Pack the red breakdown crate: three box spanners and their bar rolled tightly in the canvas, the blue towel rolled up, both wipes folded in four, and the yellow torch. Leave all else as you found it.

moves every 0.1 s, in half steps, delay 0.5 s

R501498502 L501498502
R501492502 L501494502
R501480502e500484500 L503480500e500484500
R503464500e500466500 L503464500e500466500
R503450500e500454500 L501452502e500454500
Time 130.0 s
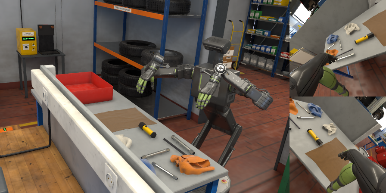C521 R520663702500600501433501425096t515488623i521606624m504606625r487607622l472604602e520657780 L603654635500600500566500575096t515512623i521394624m504394625r487393622l472396602e682637624

R501446502e499452496 L501446502e497452500
R501448502e499454496 L501448502e498454501
R503460500e500464497 L503460500e500464500
R504462502e500464500 L504462502e500466500
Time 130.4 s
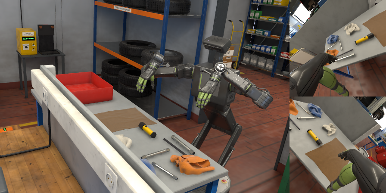C521 R520660702500600501433501425096t515488623i521606624m504606625r487607622l472604602e520655780 L603651635500600500566500575096t515512623i521394624m504394625r487393622l472396602e682636624

R503462500e500464500 L501462502e500464500
R501466502e500468500 L501466502e500468500
R501470502e501472502 L501470502e500472500
R501480502e502476506 L504480502e504476499
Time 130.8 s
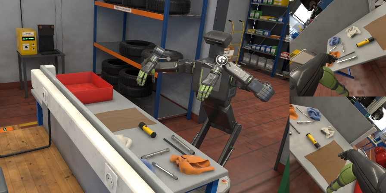C521 R520650701500600501433501425096t515488623i521606624m504606625r487607622l472604602e520645779 L602641635500600500566500575096t515512623i521394624m504394625r487393622l472396602e682626624

hold
hold
R504498502
L501494502
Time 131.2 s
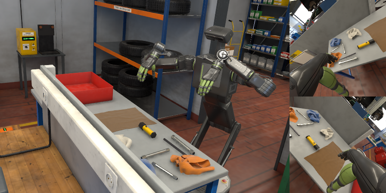C521 R520643701500600501433501425096t515488623i521606624m504606625r487607622l472604602e520637779 L602634635500600500566500575096t515512623i521394624m504394625r487393622l472396602e682618624

hold
B502500498
B510502492
R500498500 B521504484
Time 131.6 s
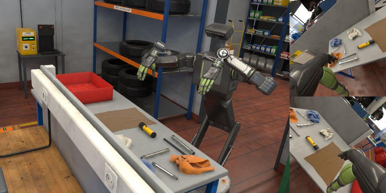C521 R520641701500600501433501425096t515488623i521606624m504606625r487607622l472604602e520634780 L603632635500600500566500575096t515512623i521394624m504394625r487393622l472396602e682615624

B531506477
B540507470
B546508465
B550508462
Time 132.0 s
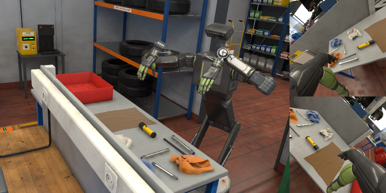C521 R520640702500600501433501426096t515488623i521606624m504606625r487607622l472604602e520634780 L602631635500600500566500575096t515512623i521394624m504394625r487393622l472396602e682615624

B551508462
B550508462
B547507464
B541506468
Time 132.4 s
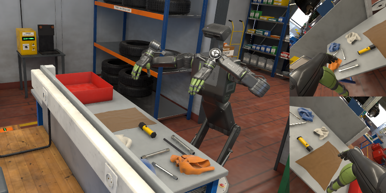C521 R509640699500600501427501431096t515488623i521606624m504606625r487607622l472604602e516634778 L585631626500600500572500569096t515512623i521394624m504394625r487393622l472396602e667615611

B533505475
B524504482
B514503490
hold
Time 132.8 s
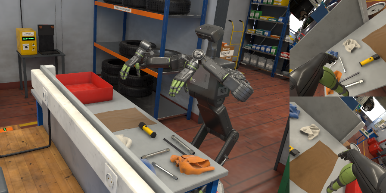C521 R491640696501600501420501440096t515488623i521606624m504606625r487607622l472604602e508634774 L558632615500600500580500560096t515512623i521394624m504394625r487393622l472396602e638615591

hold
hold
hold
hold
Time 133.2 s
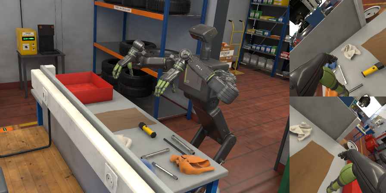C521 R480640696501600501416501446096t515488623i521606624m504606625r487607622l472604602e502634773 L542632610500600500584500555096t515512623i521394624m504394625r487393622l472396602e617615579

hold
hold
hold
hold
